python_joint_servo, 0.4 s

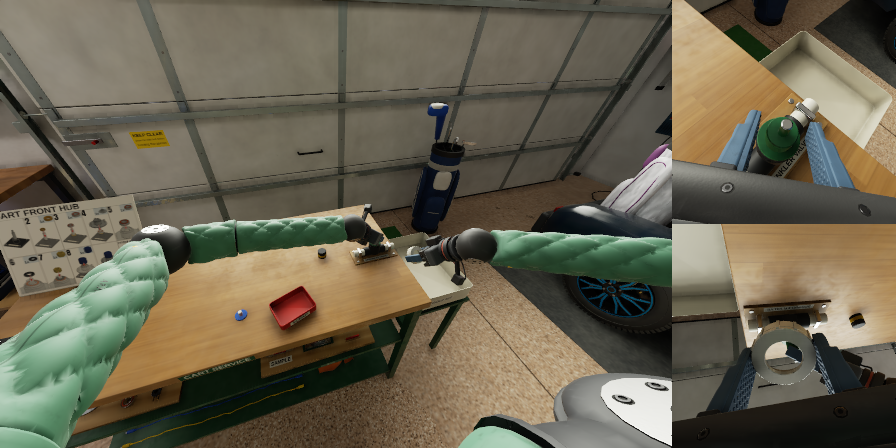R joints 46 91 -69 136 -138 37 -133, 584 -411 156, 64 25 -73, -34 94 3, 55. L joints 75 8 -97 92 40 -42 -132, 757 -342 106, 42 -62 -66, -83 -56 0, 45. Torso joints 727. Head -14 38. Camera 145 -28 699, 76 -19 -62, -24 -97 0
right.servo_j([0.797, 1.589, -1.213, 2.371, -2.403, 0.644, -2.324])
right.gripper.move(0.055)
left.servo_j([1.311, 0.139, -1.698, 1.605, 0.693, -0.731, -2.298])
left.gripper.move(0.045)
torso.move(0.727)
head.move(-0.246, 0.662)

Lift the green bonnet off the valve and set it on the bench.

right.servo_j([0.797, 1.590, -1.213, 2.372, -2.404, 0.643, -2.323])
right.gripper.move(0.044)
left.servo_j([1.296, 0.138, -1.705, 1.596, 0.673, -0.721, -2.293])
head.move(-0.247, 0.662)
